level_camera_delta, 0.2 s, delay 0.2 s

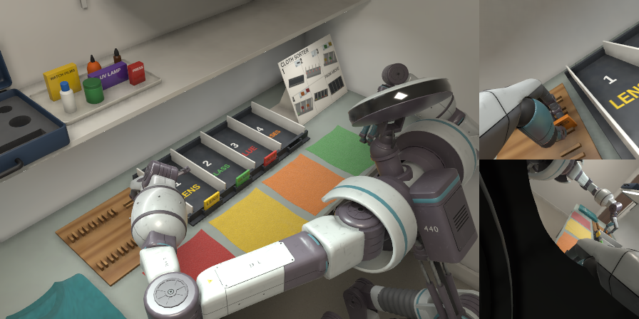R 545 1016 1407, 1 100 1, -67 1 -75, 44, tips 22 26 153, 30 90 154, 6 90 154. L -281 1073 1059, 0 100 0, 75 0 -66, 14, tips 21 -41 153, 30 -75 154, 6 -76 154. Base. Camera 1131, 1 63 78, 100 -2 0

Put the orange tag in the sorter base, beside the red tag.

R500500500500500500499t500499500i500500500m500499500 L500500500500500500490t500494500i500506500m500506500 B500500500
